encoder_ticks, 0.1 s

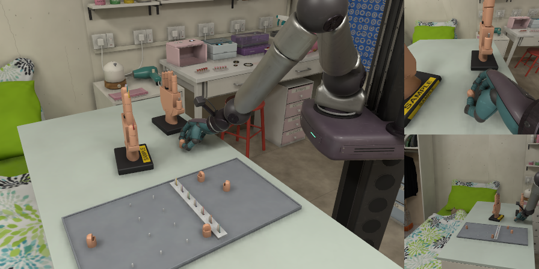R joints -50 52 -43 123 48 -18 67, 541 -3 6, 60 14 -79, 25 -97 1, 7, tips 17 30 107, 18 61 108, 6 44 67, -10 42 60, -21 40 54. Torso joints 618. Base. Camera 503 921 528, -3 -89 -46, -100 3 0
1474,2643,1564,3450,2595,1845,2815,7,17,30,107,18,61,108,6,44,67,-10,42,60,-21,40,54,618,0,0,2048

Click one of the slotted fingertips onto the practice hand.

1450,2671,1550,3445,2627,1847,2810,4,17,31,106,19,58,106,6,44,68,-10,42,60,-21,40,54,618,0,0,2048
